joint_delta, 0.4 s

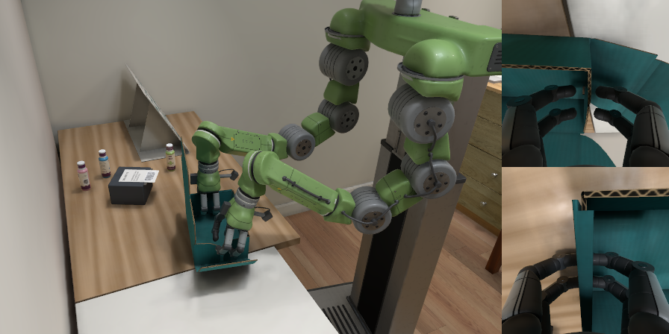R joints -13 -2 56 57 126 140 50, 528 -97 16, 4 0 -100, 2 100 0, 5, tips 18 -10 129, 18 11 128, -18 11 129, -18 -10 129. L joints -12 -20 56 85 134 122 58, 525 124 53, 39 -1 -92, 0 100 -1, 25, tips 18 21 130, 18 -21 131, -18 -20 131, -18 21 131. Torso joints 663. Base. Camera 671 935 773, -23 -84 -50, -97 25 2

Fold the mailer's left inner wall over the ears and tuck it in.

R500505481504513482513495t500511493i500483488m500481488r500518488 L517483571496457589427500t500500501i500499500m500500500 B500500500
